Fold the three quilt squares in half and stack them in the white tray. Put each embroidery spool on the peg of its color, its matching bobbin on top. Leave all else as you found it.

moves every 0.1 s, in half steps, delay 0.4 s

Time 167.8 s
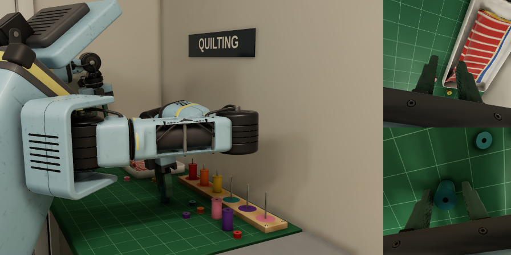C510 R480601533512599506546500411042e523543472 L416561620515599509583483553028e343520577

R500500500500500500497
hold
R500500500500500500497
hold
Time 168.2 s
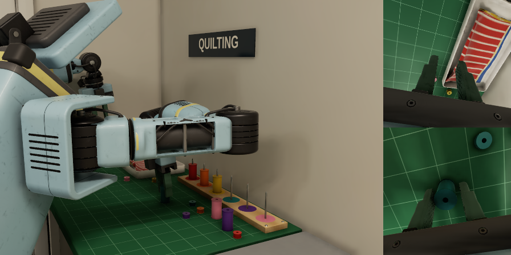C510 R480601533512599506546500411036e523543472 L416561620515599509583483553028e343520577

R500500500500500500497
hold
R500500500500500500497
hold
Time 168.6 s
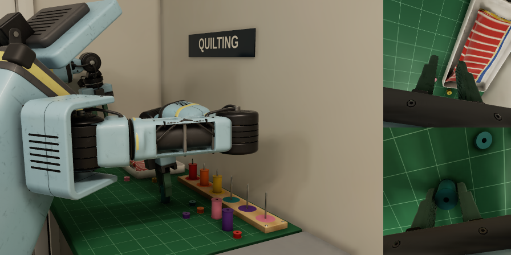C510 R480601533512599506546500411030e523543472 L416561620515598509583483553028e343520577

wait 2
R500482500
R500464500
R500446500
R502436501
R504426500e500466496
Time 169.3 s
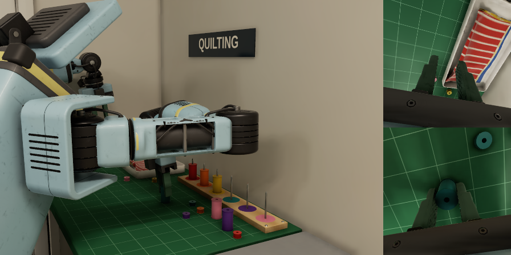C510 R480601533512599506546500411028e523543472 L416561620515598509583483553028e343520577

R510426499e500460493
R531436496
R551448494
R566468492
